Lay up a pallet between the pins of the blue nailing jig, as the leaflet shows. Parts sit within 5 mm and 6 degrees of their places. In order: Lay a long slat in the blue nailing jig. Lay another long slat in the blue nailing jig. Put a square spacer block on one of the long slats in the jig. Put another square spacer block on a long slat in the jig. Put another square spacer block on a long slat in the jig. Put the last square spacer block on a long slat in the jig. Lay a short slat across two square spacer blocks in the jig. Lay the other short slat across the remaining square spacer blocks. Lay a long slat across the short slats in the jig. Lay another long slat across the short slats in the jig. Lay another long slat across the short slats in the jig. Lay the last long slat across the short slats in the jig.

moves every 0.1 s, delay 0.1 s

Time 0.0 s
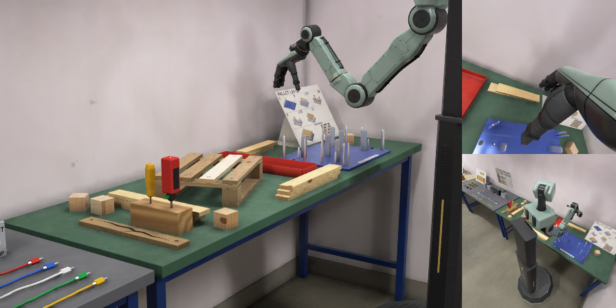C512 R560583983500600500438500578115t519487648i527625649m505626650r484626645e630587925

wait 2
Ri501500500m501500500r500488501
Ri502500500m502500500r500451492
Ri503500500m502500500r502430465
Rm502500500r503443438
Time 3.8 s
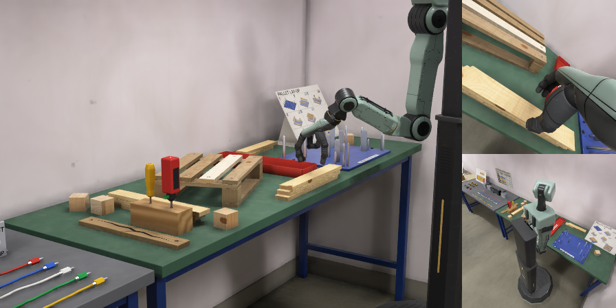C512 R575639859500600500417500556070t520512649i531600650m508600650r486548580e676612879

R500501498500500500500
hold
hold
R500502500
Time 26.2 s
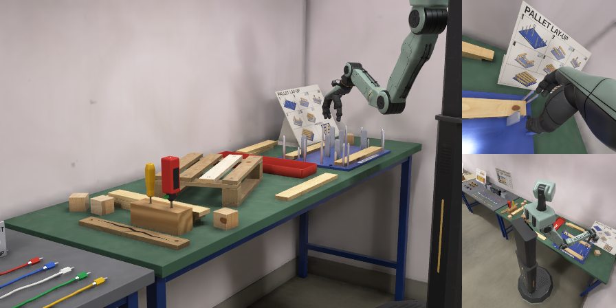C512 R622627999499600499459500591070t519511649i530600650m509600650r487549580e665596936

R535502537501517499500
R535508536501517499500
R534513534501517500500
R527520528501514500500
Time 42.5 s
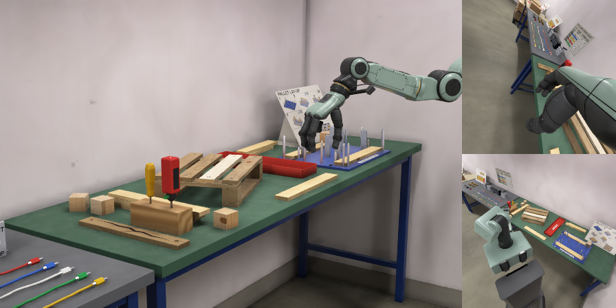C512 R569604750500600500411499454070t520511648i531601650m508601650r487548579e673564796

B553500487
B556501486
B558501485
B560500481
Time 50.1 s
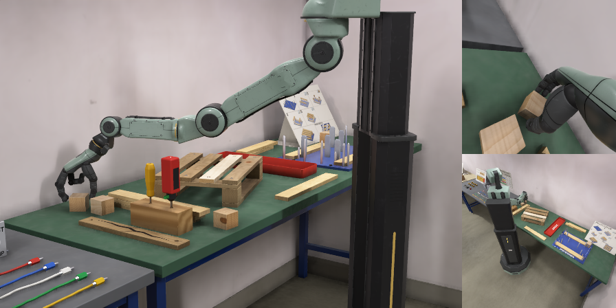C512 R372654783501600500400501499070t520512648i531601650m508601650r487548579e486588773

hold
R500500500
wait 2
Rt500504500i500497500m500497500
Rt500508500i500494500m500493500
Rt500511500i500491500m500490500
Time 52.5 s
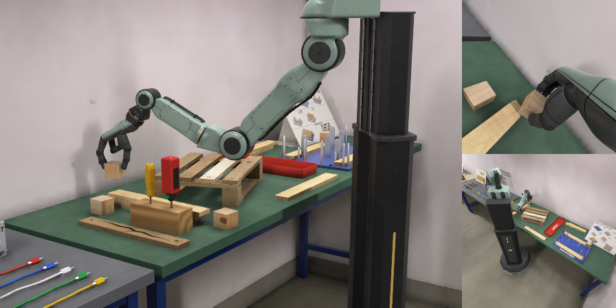C512 R402632811499600500404499529049t520523648i531591650m508591650r487552568e507610780

R555491550500516498500t502527494i498486498
R555491550500516498500t502529493i498485497m499486496
R555491549500516499500t502530493m500485496
R556491549500516499500i499484497
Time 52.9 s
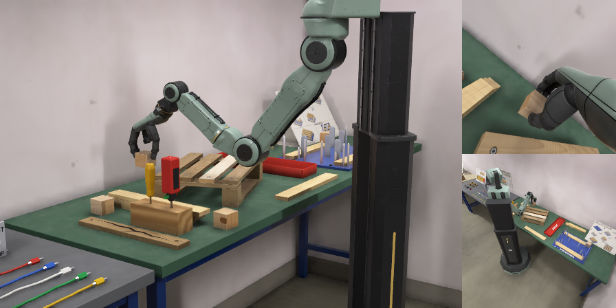C512 R425627833499600500414499551049t520523649i530591650m508591650r487552568e518616786

R557492548500516498500t502531492
R558492547500516498500
R559493545500516499500
R561493544500516499500
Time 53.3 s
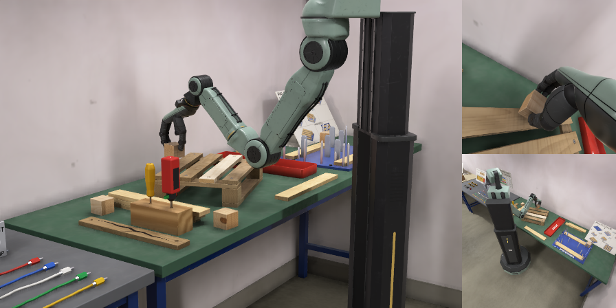C512 R450624854500600500429500570049t520523648i531591650m509590650r487552568e527619793

R562494543500516499500t503530493i499485497
R562495542501517499500
R563496540501517499500
R564496539500516499500t502529493i498486497m499486496
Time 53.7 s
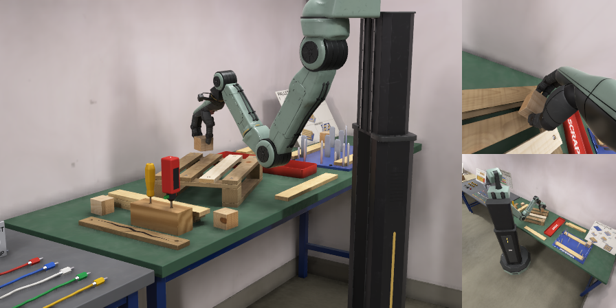C512 R476621873499600500448500585049t520522649i531590650m509590650r487552568e537620799

R565496538500516499500
R565497536500516499500
R566498534500516499500
R567499533501516499500
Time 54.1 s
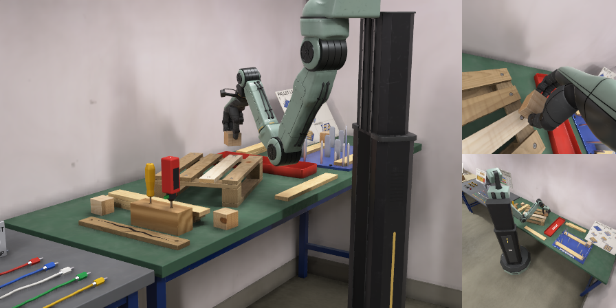C512 R504620890499600499470500595049t520522649i531591650m508590650r487552568e546620805

R567499532501516499500
R568500530500516499500
R568501529500516499500
R569501528501516499500
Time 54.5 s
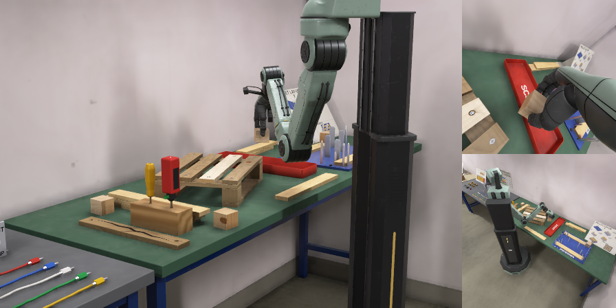C512 R533620904500600499494501600049t520522649i531591650m508590650r487552568e556618812

R569501527501516499500
R569501526501516499500
R569502527501516499500
R569502527501516499500
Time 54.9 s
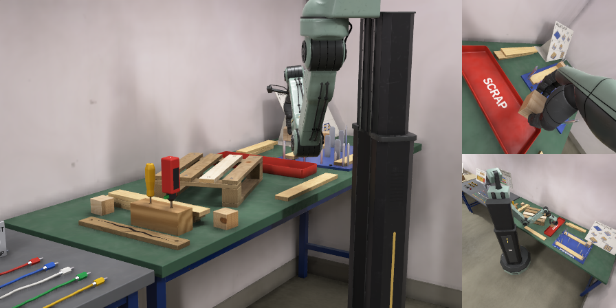C512 R559620915500600499515501599049t520522649i531591650m508590650r487552568e567615818

R569502526501516499500
R568501526501515499500
R566501525501514499500
R558501522501513499500
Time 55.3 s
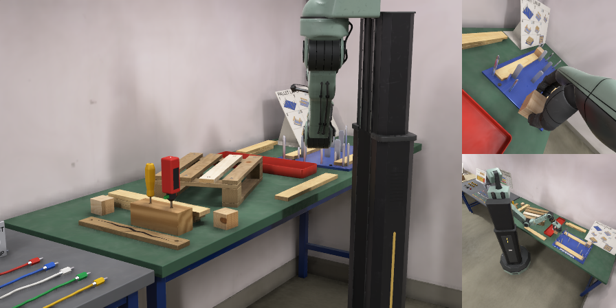C512 R593622928500600499540501592049t520522649i531591650m508590650r487552568e578608826

R547501518501511499500
R534501513501508499500
R520500508501505499500
R510500504501503499500
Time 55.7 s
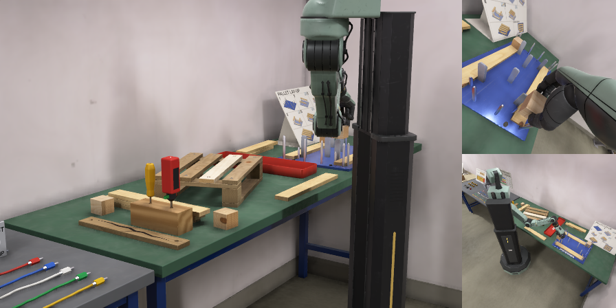C512 R614622937500600499554501584049t520522649i531591650m508590650r487552568e586600832

R505500502
R502500501
hold
hold
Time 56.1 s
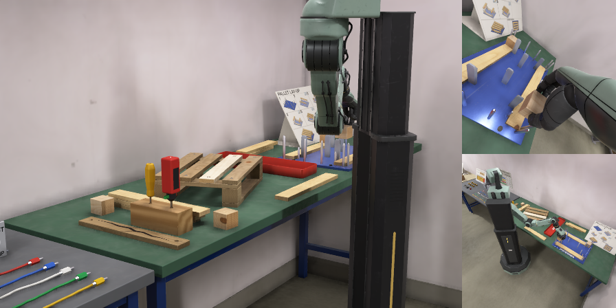C512 R617623938500600499557500582049t520522649i531591650m508590650r487552568e587599833

R500500500
hold
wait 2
R499506495
R497513492500499499500
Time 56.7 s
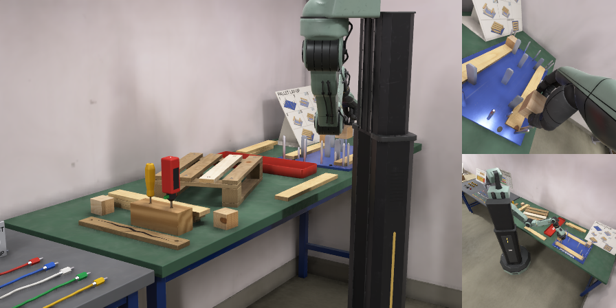C512 R617623938500600500557500582049t520522649i531591650m508590650r487552568e587599833

R497522494
R499528498
R500532499
R500532500
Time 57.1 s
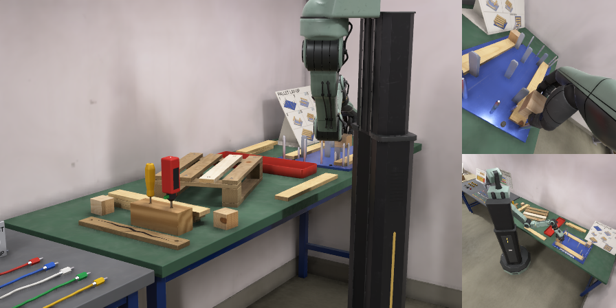C512 R617632936501600500556500583049t520522649i531591650m508590650r487552568e586603829

R500529500
R500525499
R500518499
R500510499
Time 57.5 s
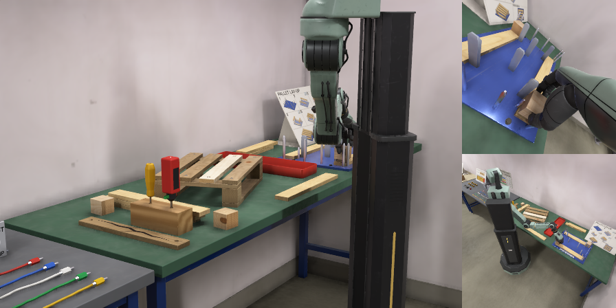C512 R617646936501600499556500583049t520522649i531591650m508590650r487552568e585606826

R500504500
R500502500
R500501500
Rt503530493
hold
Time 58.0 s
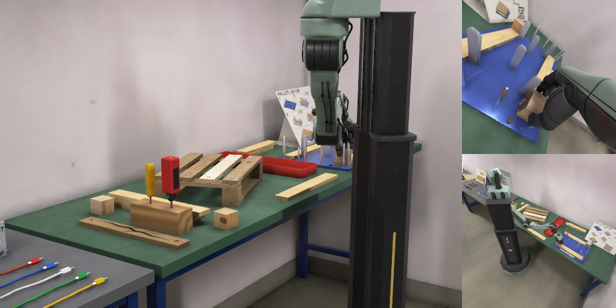C512 R617648936501600500556500583049t520522649i531591650m508590650r487552568e585607826

hold
Rt501515497i500493499m500493498
Rt499500500i500499500m500499500
Rt500499500i500501500m500501500
hold
Rt501500500i500501500m500501500
Rt500499500i500501500m500501500
Rt500495500i500505500m500505500r500500501
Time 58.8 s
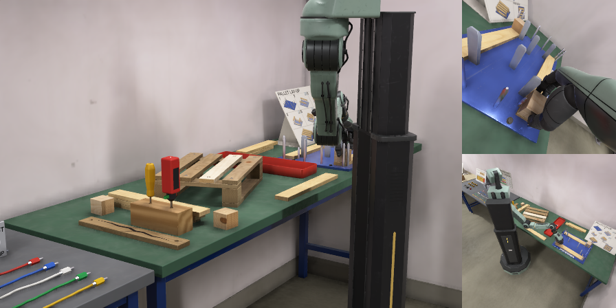C512 R617648936501600500556500583054t520520649i531593650m508593650r487552568e585607826

Rt500491500i500508500m500508500r500498505
R500500500i500508500m500507500r500497508
Ri500504500r500497508
Rt500499500i500501500m500501500r500499506
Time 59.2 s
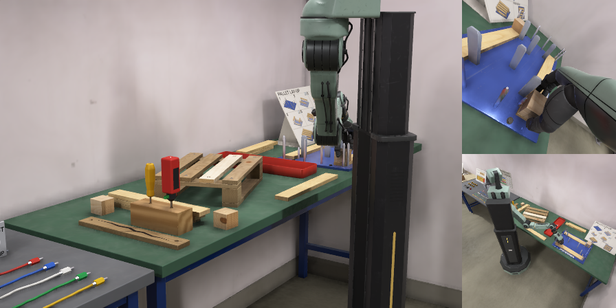C512 R617648936501600500556500583070t520512649i531601650m508600650r487549574e585607826

Ri500499500
Rr500500502
hold
Rr500500501
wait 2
R500498500
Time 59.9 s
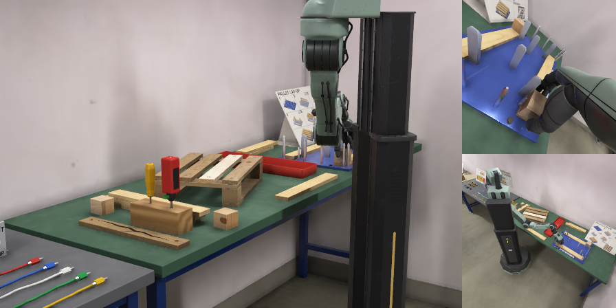C512 R617648936501600500556500583070t520511649i531601650m508601650r487548580e585607826

R500491500e500491500
R500482500e500482500
R500477499e500478501
R500478499e500479500
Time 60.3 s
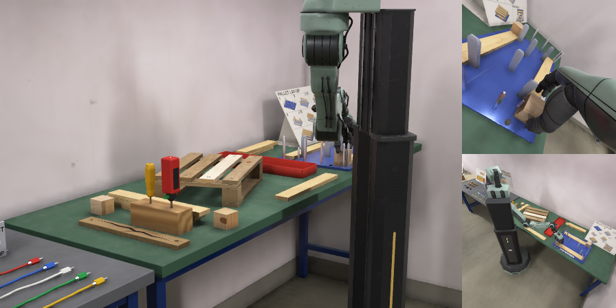C512 R617644936501600500556500583070t520511649i531601650m508601650r487548580e585603826

R500481500e500479500
R500487500e500484500
hold
hold
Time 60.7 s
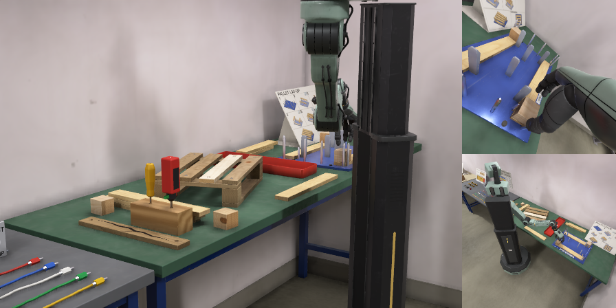C512 R617635936501600500556500583070t520511649i531601650m508601650r487548580e585595826

hold
hold
hold
R492489495500499500500
R483479488500497500500
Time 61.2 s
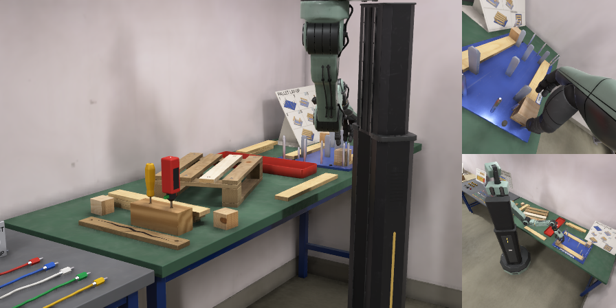C512 R617636936501600500556500583070t520511649i531601650m508601650r487548580e585595826

R469480478500494500500
R457487470500492500500
R449493465499490500500
R447496463499489501500
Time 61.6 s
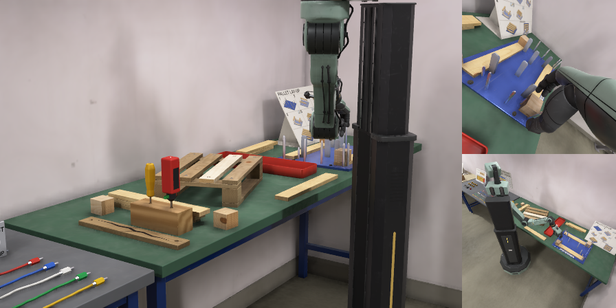C512 R604628927501600501549499587070t520511649i531601650m508601650r487548580e580602818

R446498462499490501500
R446498462499490501500
R446498462498489501500
R447499462498489501500
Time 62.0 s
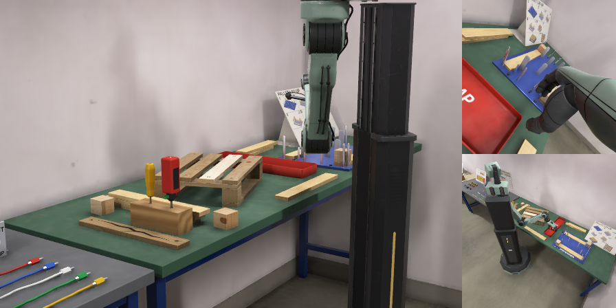C512 R581626910501600501535498594070t520511649i531601650m508601650r487548580e572611804

R446499462499489501500
R446499463499490501500
R446499462499490500500
R446499462499489500500
